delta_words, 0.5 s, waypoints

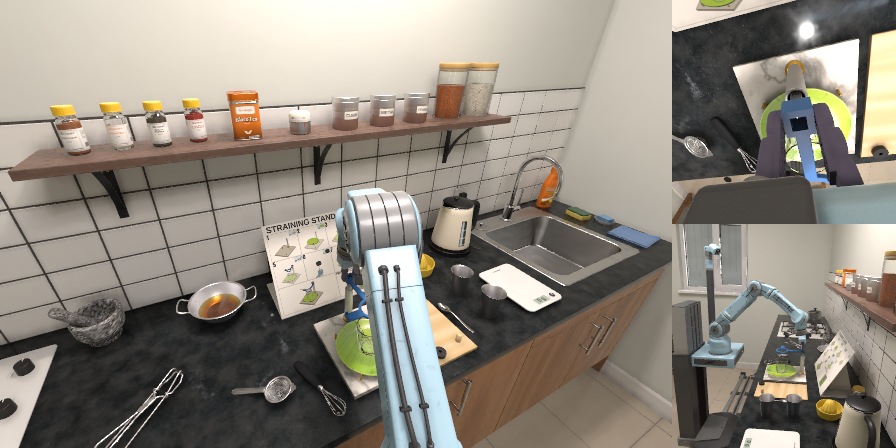R 29 548 697, -8 99 15, 89 1 45, 23. Base. Camera 731, 0 48 88, 100 0 0

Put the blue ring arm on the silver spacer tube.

R down 10 tipaway 0 close 23 B500500500
